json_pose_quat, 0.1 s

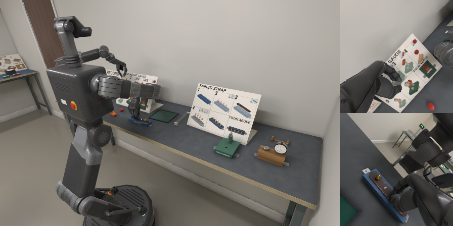R 356 21 41, 0 0 -100, -96 -28 0, 7, tips 15 34 124, 23 56 125, 6 57 126, -10 41 59, -21 40 53. L 482 253 300, 1 -1 -100, -96 27 -1, 6, tips 14 -34 124, 24 -54 125, 6 -57 125, -10 -43 56, -22 -42 51. Base. Camera -498 -951 699, 70 55 -45, 58 -81 -7
{"right": {"position": [0.356, 0.021, 0.041], "rotation": [0.002, -0.801, 0.599, -0.001], "gripper": 0.007, "thumb": [0.015, 0.034, 0.124], "index": [0.023, 0.056, 0.125], "middle": [0.006, 0.057, 0.126], "ring": [-0.010, 0.041, 0.059], "little": [-0.021, 0.040, 0.053]}, "left": {"position": [0.482, 0.253, 0.300], "rotation": [0.001, -0.605, 0.796, -0.006], "gripper": 0.006, "thumb": [0.014, -0.034, 0.124], "index": [0.024, -0.054, 0.125], "middle": [0.006, -0.057, 0.125], "ring": [-0.010, -0.043, 0.056], "little": [-0.022, -0.042, 0.051]}, "base": [0.000, 0.000, 0.000]}

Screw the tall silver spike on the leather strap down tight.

{"right": {"position": [0.355, 0.021, 0.040], "rotation": [0.003, -0.620, 0.784, 0.003], "gripper": 0.000, "thumb": [0.016, 0.044, 0.122], "index": [0.023, 0.052, 0.124], "middle": [0.006, 0.051, 0.124], "ring": [-0.010, 0.042, 0.057], "little": [-0.021, 0.041, 0.051]}, "left": {"rotation": [0.002, -0.605, 0.796, -0.005], "gripper": 0.000, "thumb": [0.016, -0.043, 0.122], "index": [0.022, -0.048, 0.124], "middle": [0.006, -0.054, 0.124], "ring": [-0.010, -0.042, 0.056], "little": [-0.021, -0.042, 0.051]}}
